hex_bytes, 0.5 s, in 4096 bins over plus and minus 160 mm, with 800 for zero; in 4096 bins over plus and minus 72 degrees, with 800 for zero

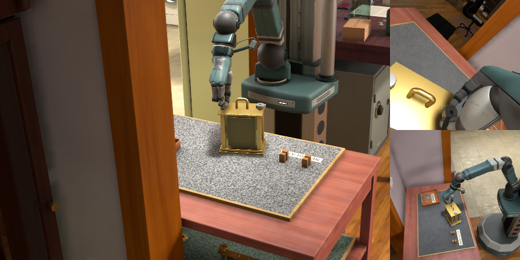R 48 736 1716, 8 99 7, -42 10 -90, 10, tips 15 28 124, 15 63 126, 6 43 74. Base. Camera 897, -2 43 90, 100 5 0

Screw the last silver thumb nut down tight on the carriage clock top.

7DE7E081B67CC04BFFFFF8148847DF81877F7CC8018027C1800800800
